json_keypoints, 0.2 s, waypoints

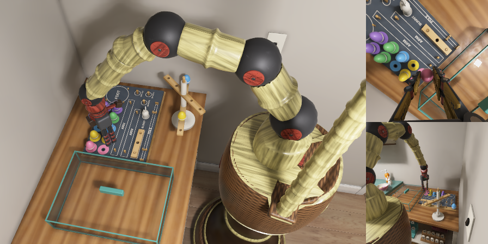R 667 62 124, -1 0 -100, -84 55 1, 34. Base. Camera 147 593 1236, 19 -53 -83, -93 -35 1
{"arm": {"points": [668.5, 62.7, 244.0, 689.8, 47.8, 123.8, 644.8, 77.2, 124.2]}, "base": [0.0, 0.0, 0.000]}

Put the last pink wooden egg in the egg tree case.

{"arm": {"points": [696.4, 75.6, 219.0, 714.3, 64.2, 98.8, 677.7, 88.5, 99.1]}, "base": [0.2, -0.1, 0.000]}
